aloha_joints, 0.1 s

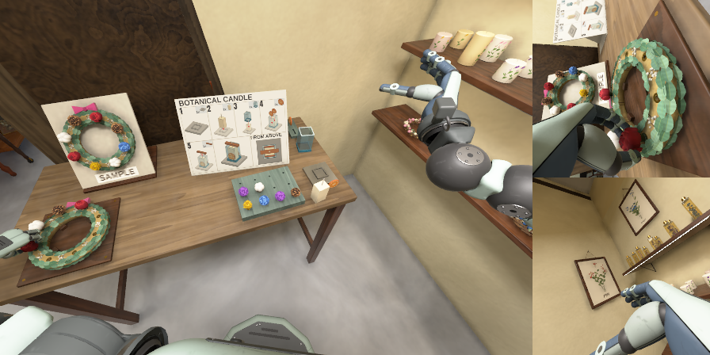R joints 142 64 44 130 -8 58 -7, 553 -209 498, 80 60 1, 55 -74 38, 81, tips 13 -10 103, 18 89 104, 3 90 105, -11 90 102. L joints 148 77 -64 59 -53 -13 -89, 280 737 70, 21 48 -85, -92 39 -1, 27, tips 12 -19 104, 20 -59 105, 5 -59 105, -9 -37 47. Torso joints 766. Base. Camera 126 6 674, 63 7 -77, 11 -99 0
[2.575, 1.344, -1.119, 1.022, -0.933, -0.235, -1.560, 0.34, 0.012, -0.019, 0.104, 0.020, -0.059, 0.105, 0.005, -0.059, 0.105, -0.009, -0.037, 0.047, 2.486, 1.120, 0.772, 2.270, -0.140, 1.013, -0.116, 1.00, 0.013, -0.010, 0.103, 0.018, 0.089, 0.104, 0.003, 0.090, 0.105, -0.011, 0.090, 0.102, 0.766, 0.000, 0.000, 0.000]

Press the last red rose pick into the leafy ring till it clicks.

[2.576, 1.313, -1.152, 1.053, -0.956, -0.215, -1.545, 0.15, 0.015, -0.042, 0.097, 0.018, -0.048, 0.102, 0.004, -0.047, 0.101, -0.008, -0.036, 0.047, 2.490, 1.123, 0.774, 2.271, -0.134, 1.012, -0.112, 1.00, 0.013, -0.010, 0.103, 0.018, 0.089, 0.104, 0.003, 0.090, 0.105, -0.011, 0.090, 0.102, 0.766, 0.000, 0.000, 0.000]
